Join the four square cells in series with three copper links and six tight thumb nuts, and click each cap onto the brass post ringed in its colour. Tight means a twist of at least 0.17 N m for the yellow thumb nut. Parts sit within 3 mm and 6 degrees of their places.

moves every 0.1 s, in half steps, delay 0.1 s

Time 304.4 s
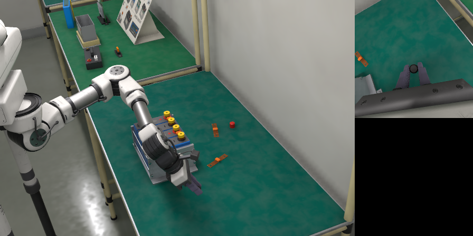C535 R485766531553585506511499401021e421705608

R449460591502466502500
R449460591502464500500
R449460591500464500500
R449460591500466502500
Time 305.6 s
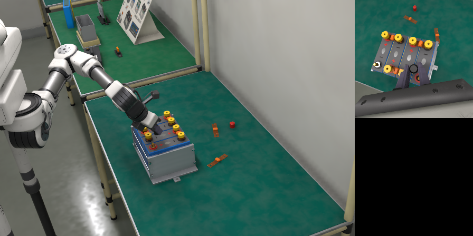C535 R449748593533585542579500439021e369693635

R442500594500466500500
R445502591500466500500
R455508575500470502500
R465514555500476502500
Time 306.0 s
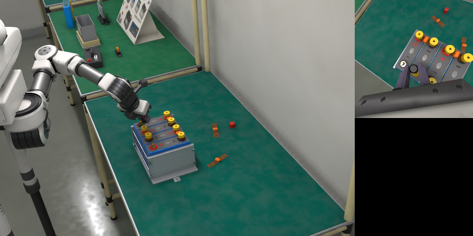C535 R438748611523585548591499458021e354693636

R478514536502484500500
R486512521500488500500
R492508512500492500500
R497504507
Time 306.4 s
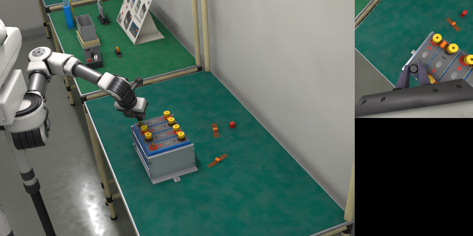C535 R434751618517585550595500469021e348695637

hold
hold
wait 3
R500506500
R500510502
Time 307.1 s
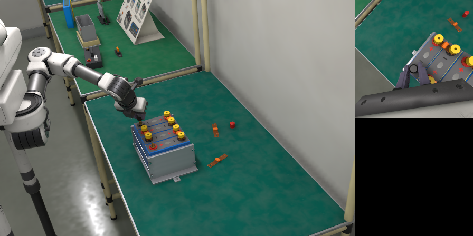C535 R433751618517585550595500469021e348695637

R500512502
R500510502
R500512500
R500514500
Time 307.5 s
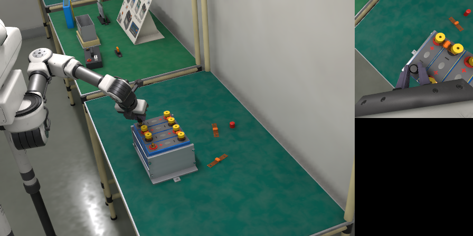C535 R434754619517585550595500469021e348696637

R500514500
R500512500
R500508498
hold
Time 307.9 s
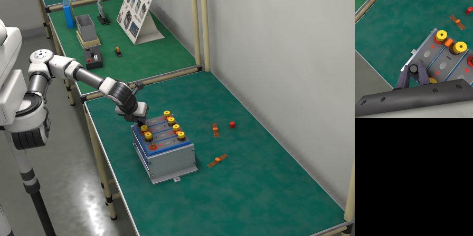C535 R434757618517585550595500469021e348698637

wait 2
R500506502
R500510502
R501514504
R503518504
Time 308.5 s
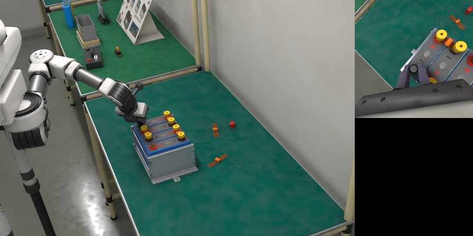C535 R434757618517585551595500469021e348698637

hold
hold
R500510502
R500502500
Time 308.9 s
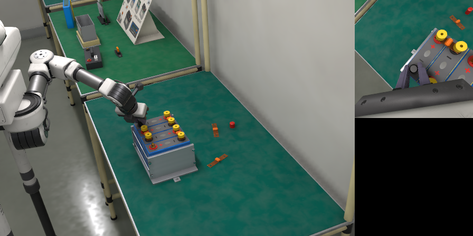C535 R434757618517584551595500469021e348698637

R500496500
R500494498
R500492498
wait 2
R500492498500500500510
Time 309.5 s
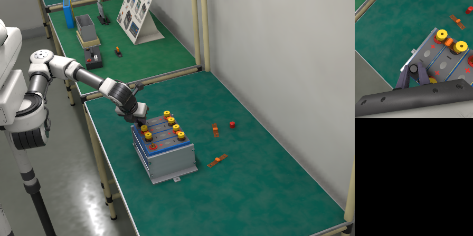C535 R434757618517585550595500469021e348698637

R500492498500500500508
hold
hold
hold
hold
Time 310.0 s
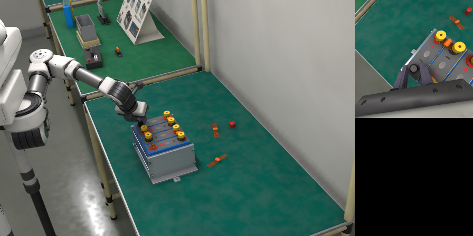C535 R433756618517585550595500469029e348697637

hold
hold
R500482500
R505464503500500500509
R530466511500506500500
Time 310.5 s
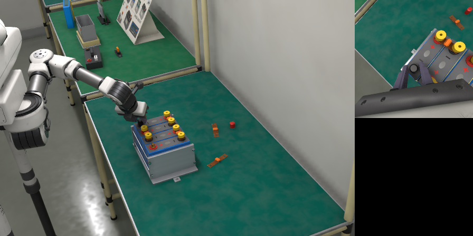C535 R434754618517585550595500469029e348697637

R563478521500512500500
R589484529500516500500
R601484532500520500500
R606486536500522500500
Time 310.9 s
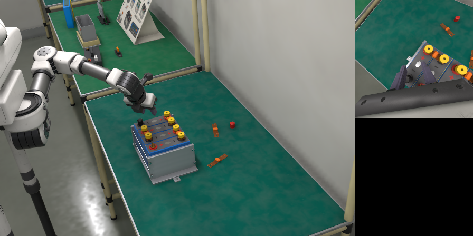C535 R445748622520585549593500462038e354694637

R608494535502522500500
R606514534502522500500
R603532532500522498500
R599546533500522498500
